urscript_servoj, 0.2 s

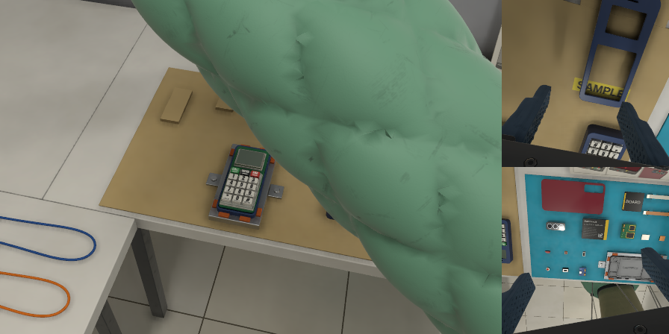R joints 92 20 -70 113 -80 108 -85, 593 81 1109, 0 0 -100, 0 -100 0, 110. L joints -48 137 27 111 111 -53 27, 721 343 866, -1 0 -100, -29 -96 0, 69. Torso joints 579. Base. Camera 98 546 1458, 64 -7 -77, -8 -100 2
servoj([1.6055, 0.3484, -1.2161, 1.9793, -1.3967, 1.8934, -1.4776]) # right
rq_move(0) # right
servoj([-0.8462, 2.3979, 0.4688, 1.9372, 1.9364, -0.9204, 0.4796]) # left
rq_move(94) # left
set_torso([0.579])
set_base([0.000, 0.000, 0.0000])

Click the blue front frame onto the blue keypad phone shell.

servoj([1.6049, 0.3478, -1.2164, 1.9807, -1.3974, 1.8925, -1.4760]) # right
servoj([-0.9125, 2.4366, 0.5354, 1.8823, 1.9417, -0.9262, 0.4974]) # left
set_torso([0.580])
set_base([0.000, 0.000, 0.0001])
